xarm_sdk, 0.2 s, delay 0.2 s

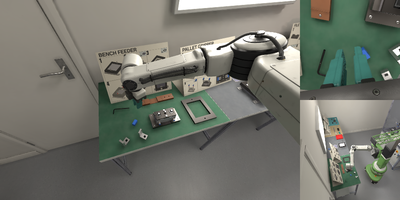R 866 95 103, -1 0 -100, -96 -28 1, 18. Base. Head -22 50. Camera 514 167 568, 59 -23 -77, -37 -93 0
arm.set_servo_cartesian([866.4, 95.4, 103.2, 179.6, 0.0, -73.7])
arm.set_gripper_position(164)
base.move(0.0, 0.0, 0.0)
head.move(-21.6, 50.5)

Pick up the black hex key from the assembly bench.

arm.set_servo_cartesian([931.0, 168.2, 92.9, 180.2, 0.1, -100.3])
head.move(-21.7, 50.4)
